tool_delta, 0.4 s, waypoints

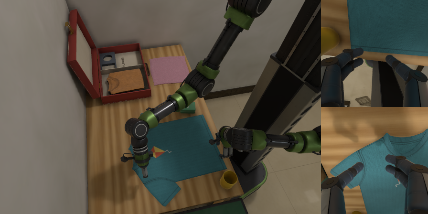R -70 966 378, 0 100 0, -25 0 97, 44, tips 0 -31 145, 12 30 146, -12 30 146. L 294 965 470, 0 100 0, -24 0 97, 44, tips 0 31 146, 12 -30 146, -12 -30 146. Base. Camera 1050, 1 80 60, 100 -1 0

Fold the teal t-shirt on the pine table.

R499500569500500501501t500500500i500500500m500500500 L498499569500500500501t500500499i500500500m500500500 B500500500
